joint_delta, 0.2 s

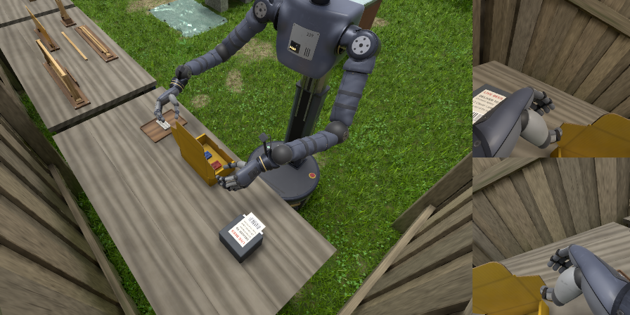R joints 15 37 -9 95 50 -35 56, 642 -281 185, 45 73 -51, 86 -50 6, 41, tips 15 19 124, 21 74 125, 4 74 126, -12 75 122, -28 77 109. L joints 30 14 -18 81 45 -41 47, 698 88 187, 28 -84 -47, -95 -31 -2, 40, tips 15 -20 124, 21 -74 125, 4 -75 126, -12 -75 122, -27 -77 109. Torso joints 813. Base. Camera 1095 489 1005, -47 -40 -79, -66 75 1

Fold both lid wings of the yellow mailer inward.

R507461518496440475561501t500500500i500500500m500500500l500500500 L512490495485483488510501t500500500i500500500m500500500r500500500l500500500 B500500500
